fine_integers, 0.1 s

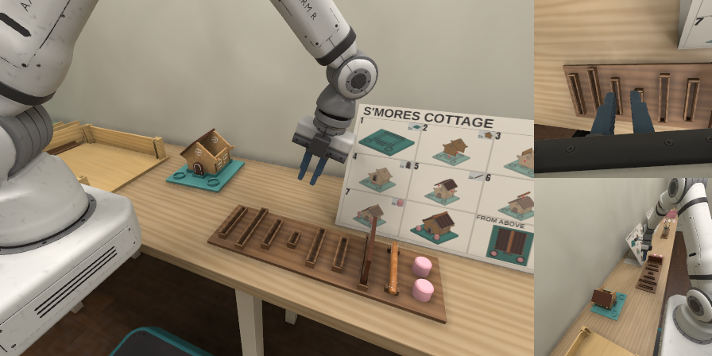R 381 -383 148, 0 26 -96, 0 -96 -26, 17. Camera -109 -502 448, 78 35 -52, 40 -92 -1
38128,-38340,14831,-28747,-24,25,1740

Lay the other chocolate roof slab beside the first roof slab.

35735,-43838,14625,-29766,-50,-7,1740
